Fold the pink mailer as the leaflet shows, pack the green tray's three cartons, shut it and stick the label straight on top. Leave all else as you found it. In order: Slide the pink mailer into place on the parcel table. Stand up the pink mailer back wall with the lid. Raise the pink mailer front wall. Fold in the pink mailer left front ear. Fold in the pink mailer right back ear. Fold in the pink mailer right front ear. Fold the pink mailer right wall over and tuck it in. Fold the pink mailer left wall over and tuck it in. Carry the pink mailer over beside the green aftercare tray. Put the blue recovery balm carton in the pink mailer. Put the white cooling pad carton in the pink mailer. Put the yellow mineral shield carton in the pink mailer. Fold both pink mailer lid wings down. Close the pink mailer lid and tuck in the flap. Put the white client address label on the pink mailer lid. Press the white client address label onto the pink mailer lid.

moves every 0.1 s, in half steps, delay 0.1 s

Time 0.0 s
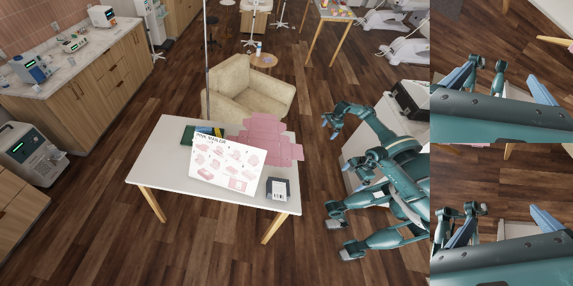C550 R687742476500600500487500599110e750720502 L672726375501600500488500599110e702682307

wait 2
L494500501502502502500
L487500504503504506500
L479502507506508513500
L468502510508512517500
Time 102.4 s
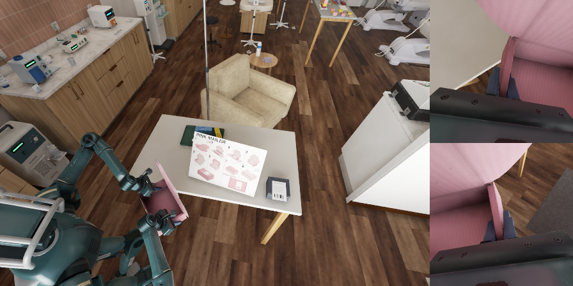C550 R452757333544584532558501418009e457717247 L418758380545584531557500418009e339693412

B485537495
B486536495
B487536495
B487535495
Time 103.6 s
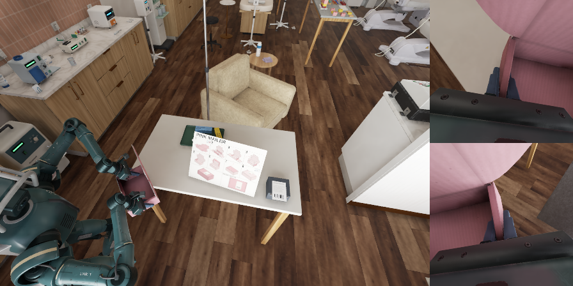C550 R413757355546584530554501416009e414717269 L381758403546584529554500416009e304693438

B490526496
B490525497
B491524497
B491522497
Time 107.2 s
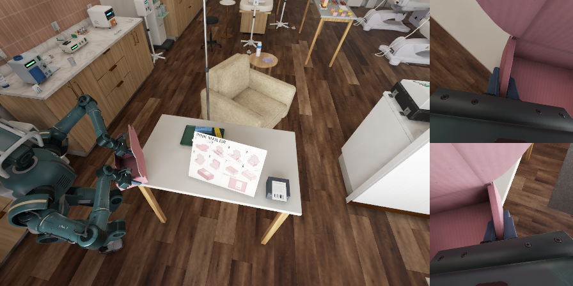C550 R390757388551584520535501406009e374717303 L369758441551584519535500406009e301693492

B522536471
B523537470
B523537470
B523538470
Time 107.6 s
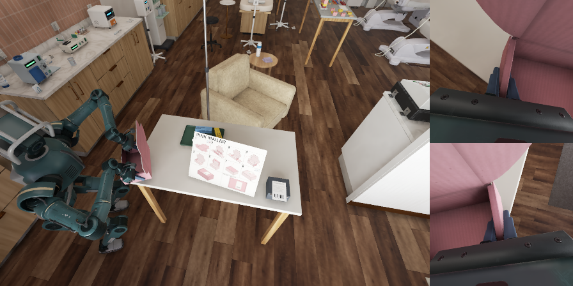C550 R394757395552584515527501404009e370717312 L378758450552584515526500404009e315693507

B524538469
B524539468
B524539469
B524538470
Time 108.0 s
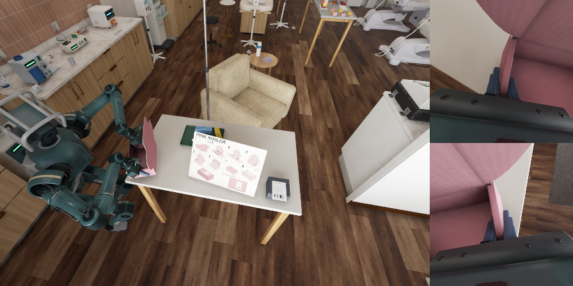C550 R399757402554584510517501402009e367717322 L388758459554584509517500401009e331693521

B524538469
B523537470
B522536471
B522536471
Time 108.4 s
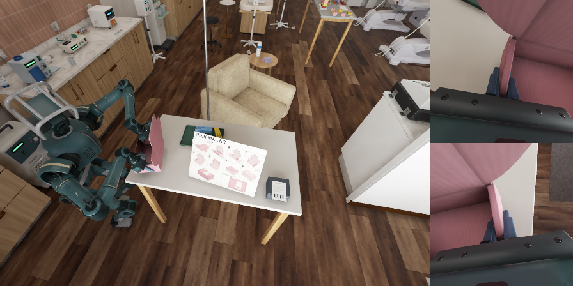C550 R405757409554584505508501400009e366717333 L399758467554584504508500400009e348693534

B521535472
B521534473
B520533474
B519531474
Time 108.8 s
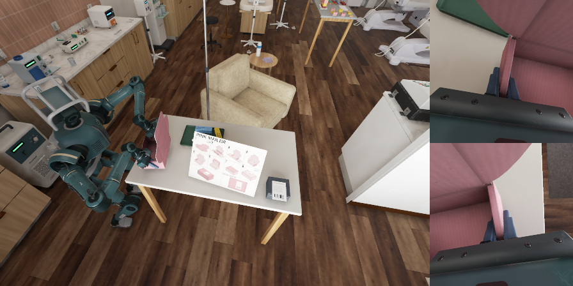C550 R411757415555584500499501400009e365717342 L410758473554584500499500400009e365693544

B518529476
B517528478
B516526480
B514523481
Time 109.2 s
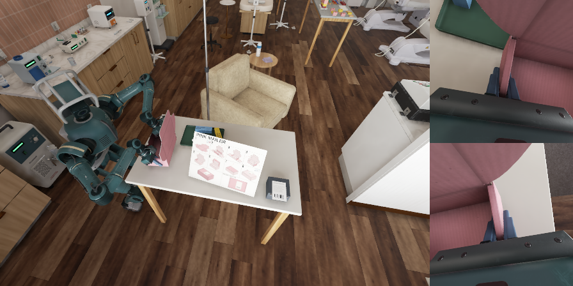C550 R416757419554584496492501400009e365717350 L420758477554584496492500400009e380693552

B513521483
B511519485
B510517487
B508514489
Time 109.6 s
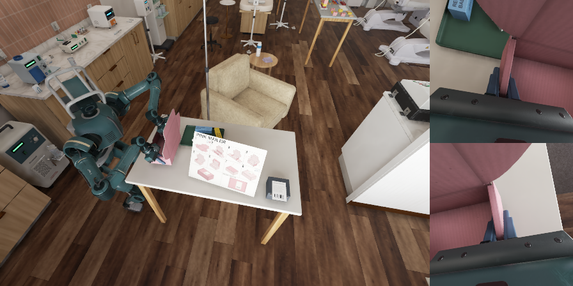C550 R420757422554584493487501401009e366717356 L427758480554584493486500401009e391693556

B507512490
B506509492
B504506495
B502504497
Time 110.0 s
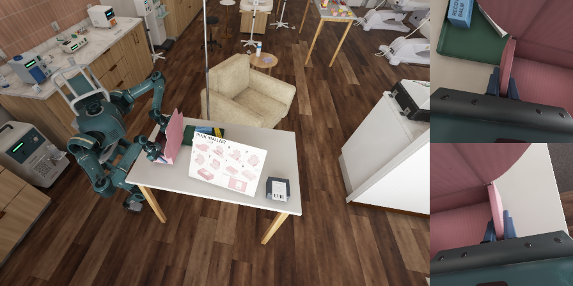C550 R423757424554584492484501401009e366717359 L431758481554584491483500401009e398693559

hold
hold
hold
R489504472 L492504471
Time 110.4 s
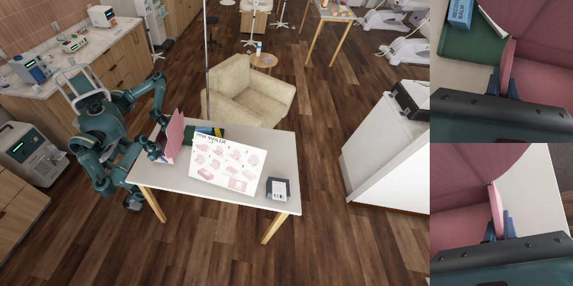C550 R423757424554584491483501401009e366717360 L432758481554584491483500401009e399693559

R481508445 L483508443
R476512433 L478510431500502500500
R476510435500502502500 L478510433
R476510436 L480510435
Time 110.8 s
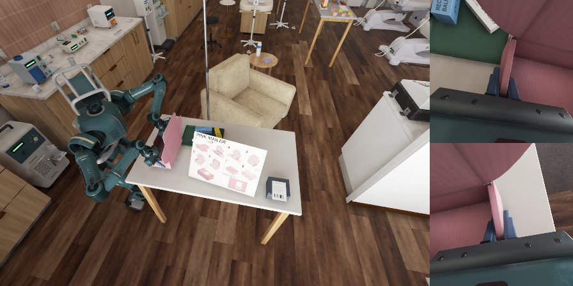C550 R420758414554584491483501401009e357719353 L428759471554584491482500402010e402693549

R476510436 L480510435500502498500
R476512436 L480510435500502498500
R479516443 L483514443
R486524464 L490524465498502500500
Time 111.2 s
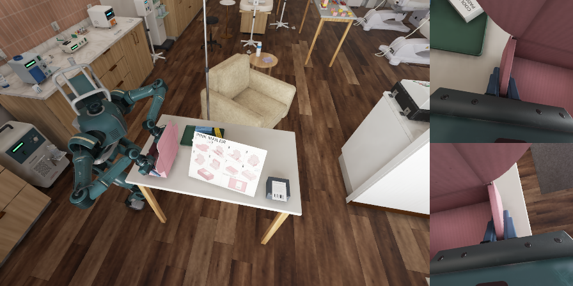C550 R414761400554584491482501402009e341720345 L424762457554584490482501402009e405694534

R494530487 L498532486
R498528498 L500530498
R500520500500500500500 L500520500
R500510500
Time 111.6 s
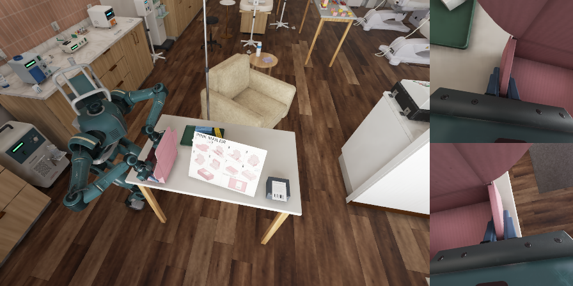C550 R413767395554584490481500402009e336722343 L422768452553584489481499402009e406698529

hold
L500504500
R500504500
R500500500500500500500 L500500500500500500500
hold
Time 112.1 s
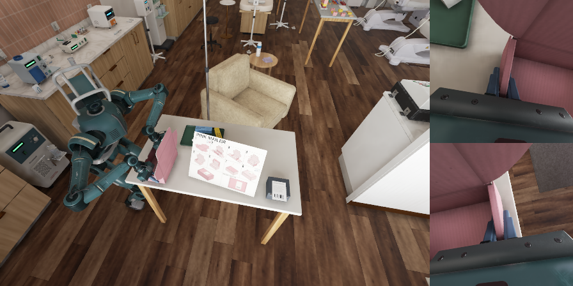C550 R413767395553584490481500402009e336722343 L422768452553584489481499402009e406698528

hold
hold
R500500500500500500526 L500500500500500500526
hold
hold
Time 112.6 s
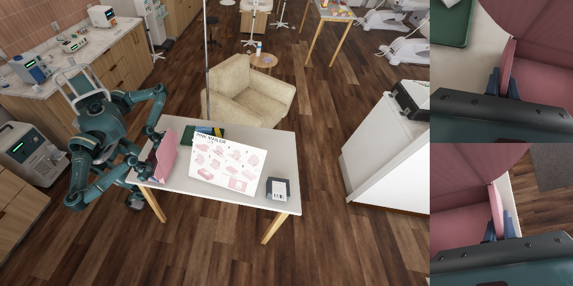C550 R412767395553584490481500402012e336722343 L422768452552584489481499402015e406698529

hold
hold
hold
R500498500 L500498500
R485476504500500498500 L485476504500500498500
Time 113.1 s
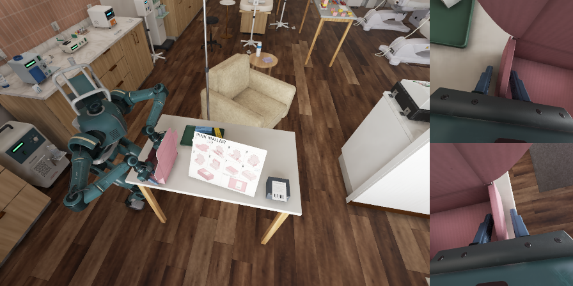C550 R412767395553584490481500402035e336722343 L422768452552585489481499402035e406698529

R465446508 L465448508500500496500
R453430506 L453432508
R453426502502500502500 L455432508
R460430479511504509500 L479428509
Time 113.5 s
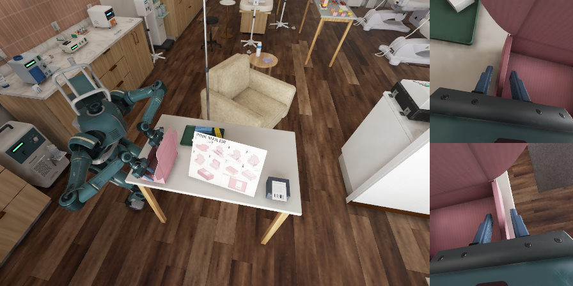C550 R406758397554584490481501402035e332719342 L416759453554584489481500402035e404692530

R468432452520508519500 L504422513
R474434430529510526500 L524422517
R480432421535512529500 L533426522
R480430417536514531500 L537428525
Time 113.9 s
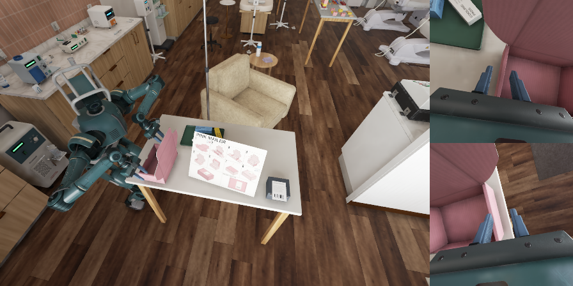C550 R398742388543590500476512404035e322716340 L415742456554584489481500402035e401685535

R480432421535512529500 L535432525
R485452446524508519500 L524452517
R495482479 L509482507
hold
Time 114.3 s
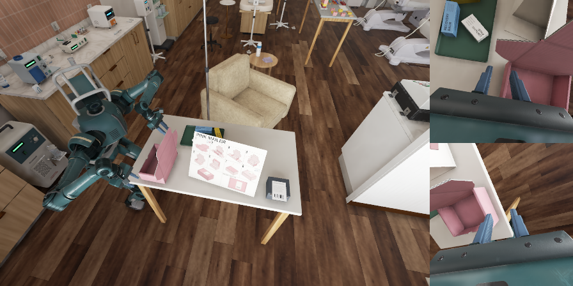C550 R394728372527594521464529411035e318715340 L422728461554584489481500402035e398681542

hold
hold
hold
hold
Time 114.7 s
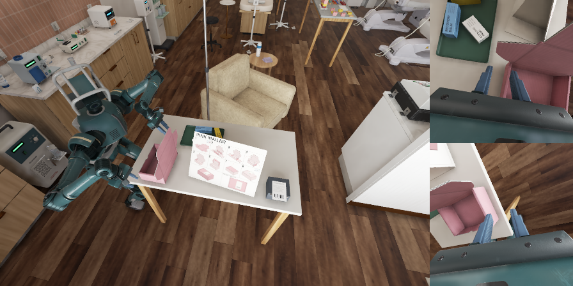C550 R394728372526594520464529411035e319714340 L423728461554584489481500402035e398681542

R498500502 L498500500
hold
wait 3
B500500499
L500500502 B500500498
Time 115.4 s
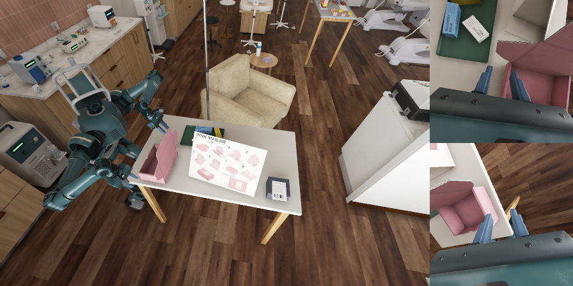C550 R394728372526594520464529411035e319715340 L422728461554584489481500402035e398681542

L501500504500498500500 B500501497
L501500506 B500501496
R500500500 L501500506500498500500 B499501494
L501500506500496500500 B499502493
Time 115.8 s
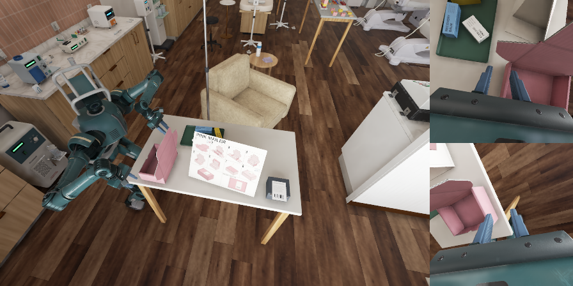C550 R393728371526594520463529412035e317715340 L422728461554584489481500402035e398681542

L501500508 B499502492
L502502512500496500500 B500502492
L504502513500496500500 B500502491
L504500513500496500500 B499502489
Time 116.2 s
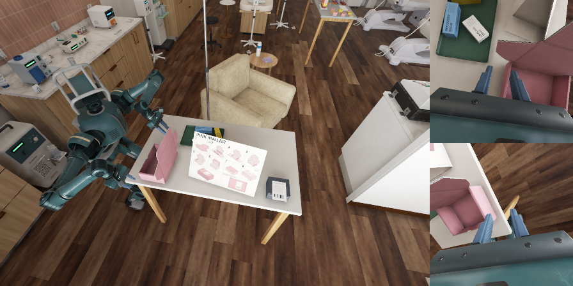C550 R390728370527594519461529413035e314715341 L422728461554584490481500402035e400681542

L502500512500496500500 B499502488
L502500512500494500500 B499503487
L504500515500494500500 B499503486
L504500519500494500500 B499504485
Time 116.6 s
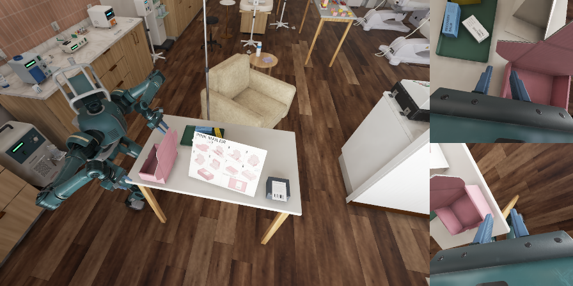C550 R386728368527594518458529414035e309715342 L422728461554584490481500402035e402681542

L504500519500494500500 B499504484
L506500519500494500500 B499504483
L506500519500492500500 B499503483
L505500521500492500500 B498504482
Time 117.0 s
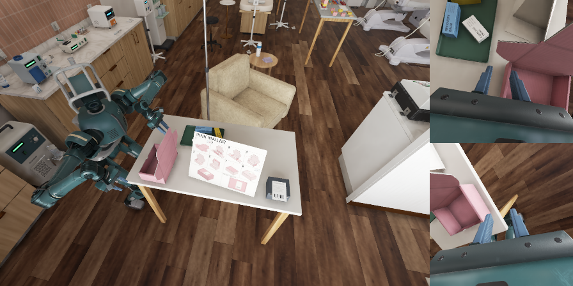C550 R381728367528594517454529416035e302715344 L422728461554584489481500402035e404682542

L505500521500492500500e494494515 B498504481
L503500523500492500500 B499504480
L503500523500492500500 B499504480
L507500523500492500500 B498505479
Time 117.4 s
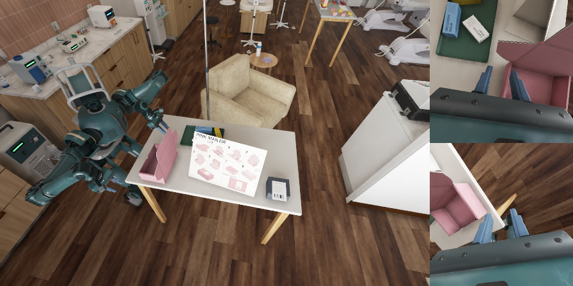C550 R374728364529594515449529419035e294715347 L422728461554583489481500402035e407681541

L507500525500490500500 B498505478
L505500527500490500500 B499505478
L505500525502492500500 B499505477
L507500525502492500500 B498505477
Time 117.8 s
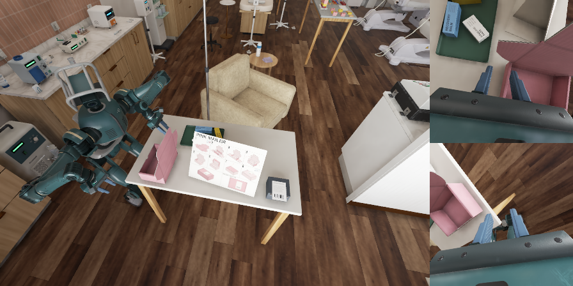C550 R366728363530594513444529423035e285715350 L422728462554584489481500402035e410681541

L507500527500490500500 B498505476
L505500527500490500500 B498505476
L507500527500490500500 B498506476
L507500527500490500500 B498506476
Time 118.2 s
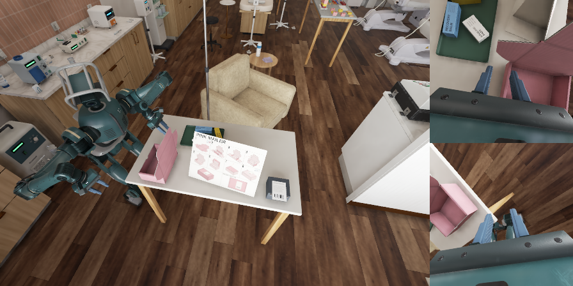C550 R357728361531594511438529427035e276715355 L422728461554584490481500402035e414681539

L507500527500490500500 B499505476
L507500527500490500500 B499505476
L507500527500490500500 B498505475
L504500529500490500500 B498506475
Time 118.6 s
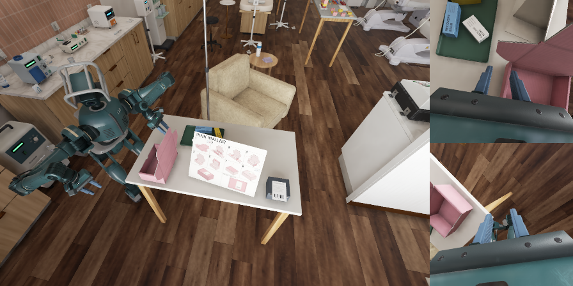C550 R348728360532594509433529432035e267715360 L423728461554584490481500402035e418682538

L505500527500490500500 B498506475
L507500527500490502500 B498505475
L506500529500490500500 B498505476
L505500527500490500500 B499505476
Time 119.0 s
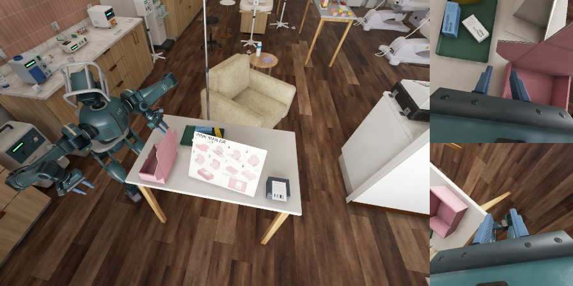C550 R339728361532594506428529437035e257715366 L422728461553584489481500402035e423683536

L507500527500490500500e496496520 B499506476
L507500525500490500500 B498505477
L507500525500490500500 B498505477
L505500525500492500500 B498505477
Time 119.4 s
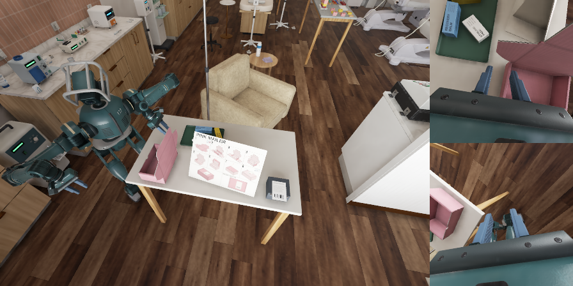C550 R330728361533594504423529443035e249715373 L422728462554584489481500402035e426683535

L505500525500492500500 B499505478
R500500500 L505500525500492500500 B499505479
L507500523502492500500 B498505479
L507500523502490500500 B498504479
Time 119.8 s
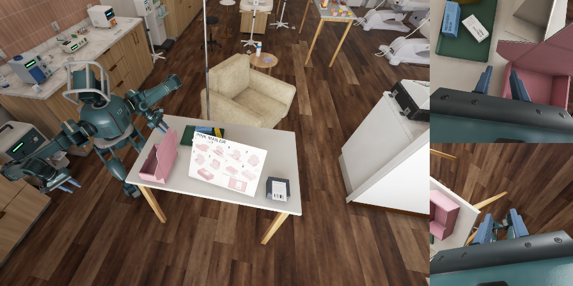C550 R322728362533594502420529448035e242715380 L422728462554584489481499402035e430683533

L505500523500492500500 B499504480
L503500521500492500500 B499504481
L505500521500492500500 B499504481
L503500521500492500500 B499504482
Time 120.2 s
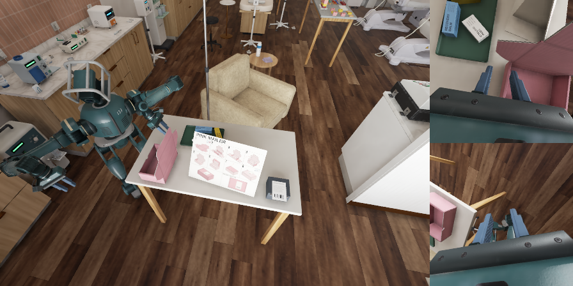C550 R314728364533594500417529453035e236715386 L422728461554584490481500402035e433684531

L504500519500494500500 B499504483
L506500517500494500500 B498504485
L504500517500494500500 B498503485
L502500516500494500500 B499503486
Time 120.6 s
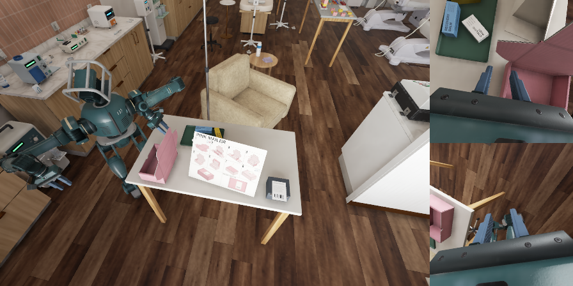C550 R308728365533594498414529457035e231715392 L422728462554584490481500402035e436685529

L504500515500494500500 B500503487
L504502513500496500500 B499503488
L502500512500496500500 B499502489
L503498510500496500500 B499502490
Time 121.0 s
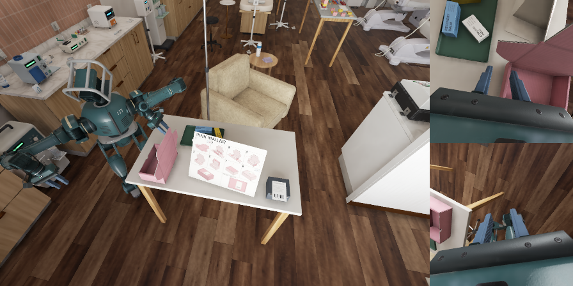C550 R303728367533594497413529461035e227715397 L422728462554584489481500402035e438686527

L503500508500496500500 B499502491
L503502508500496500500 B499502492
L501500508 B500502493
L501500506500498500500 B500501494
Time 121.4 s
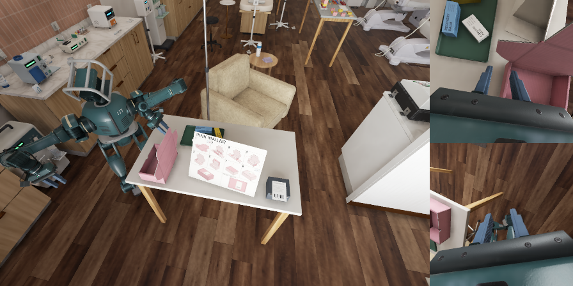C550 R300728368533594496411529464035e225715400 L422728462554584489481500402035e440686526

L501500504 B500501495
L500500504 B500501497
B500501498
L502500502500498500500
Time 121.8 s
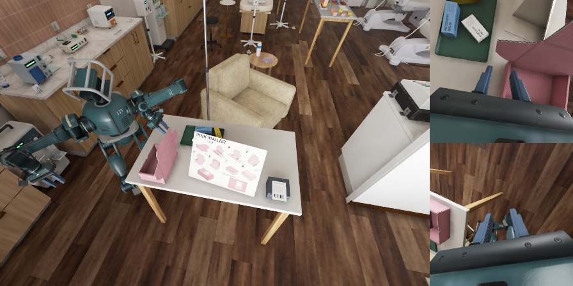C550 R298728369533594495411529465035e224715402 L422728461554584489481500402035e441687525

hold
L500500500
hold
hold
L488502551501498506500e499504544
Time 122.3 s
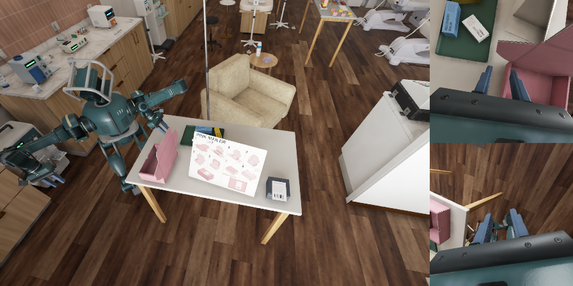C550 R298728369533594495411529465035e224715402 L422728462554584489481500402035e441687525

L482506598502496512500e501522587
L513518604502494516500e506560612
L556532586502494516500e501590617
L585540565504496517500
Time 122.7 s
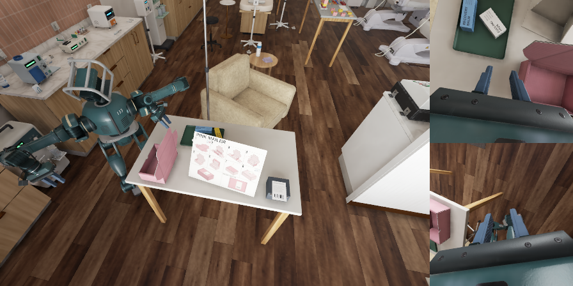C550 R298728369533594495411529465035e224715402 L424731479546588492484499401035e441693541

L594540552504496515500
L601542547502494514500
L603542545502494512500
L603542545502496512500
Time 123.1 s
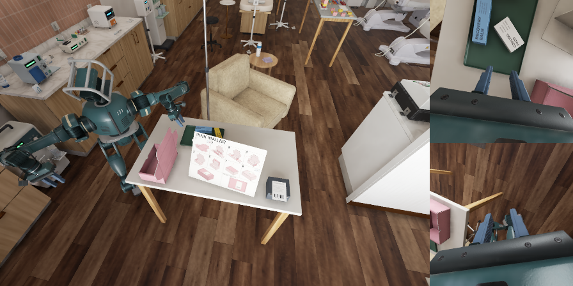C550 R298728369533594495411529465035e223715402 L445740491535593495488499401035e438713562

L603542545502496512500
L599538545502496512500
L592536540503496510500
L557522525
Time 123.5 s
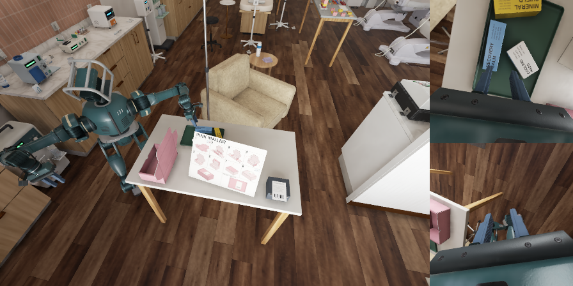C550 R298728369533594495411529465035e223715402 L466749501525597498491500400035e433721570

L521506509
L504498499
L502500498500500500500
hold
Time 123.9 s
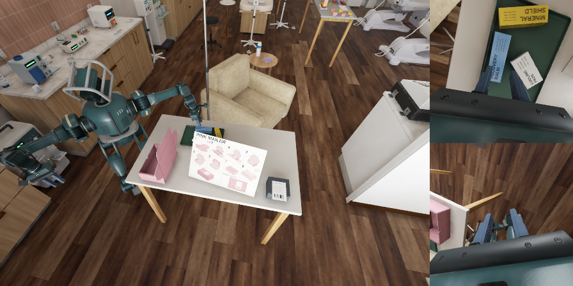C550 R298728369533594495411529465035e223715402 L471751503524597498492500400035e433722570

L502502500500500498517
L510510503499500492500
L519520508498500486500e486520514
L523526511498500482500
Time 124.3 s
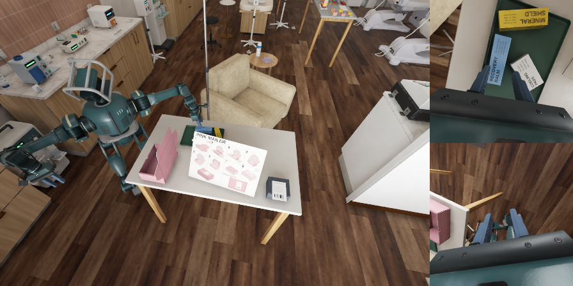C550 R298728369533594495411529465035e224715402 L473753503528596498492500400049e432722571

L523528509498500482500
L521536507
L520542502
L518544498
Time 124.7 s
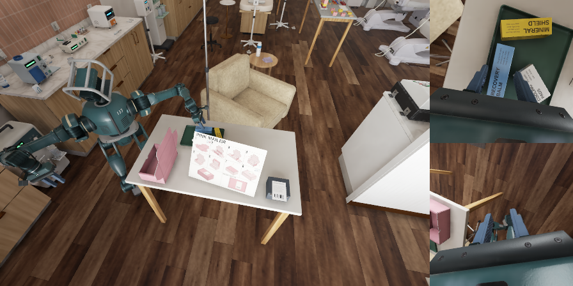C550 R298728369533594495411529465035e223714402 L478760505537593497492500400052e429726574

L516542498
L510526499
hold
L500500500
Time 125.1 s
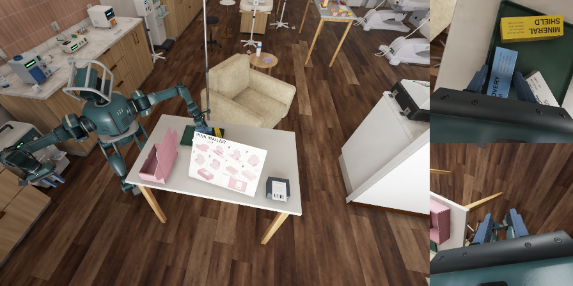C550 R298728369533594495411529465035e223714402 L481767505537593497492500400052e429726574

hold
L500500500500498500495
hold
hold
L500500500500500500495
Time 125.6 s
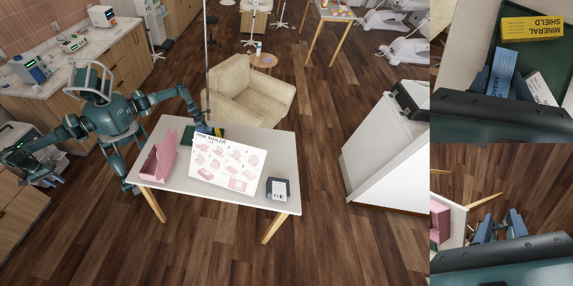C550 R298728369533594495411529465035e223714402 L481767505537593497493500400047e429726574

hold
L500500500500502500495
hold
L500500500500500500495
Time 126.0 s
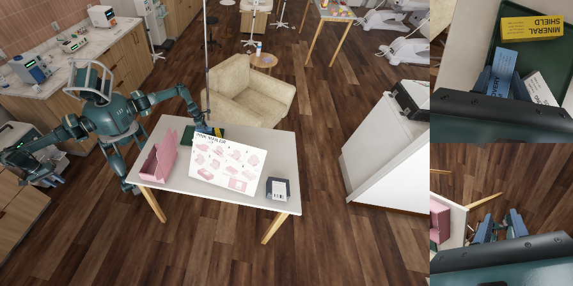C550 R298728369533594495411529465035e223714402 L481767505537593497492500400040e429726574

hold
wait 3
L498448500
L488402499
L454404496501502508500
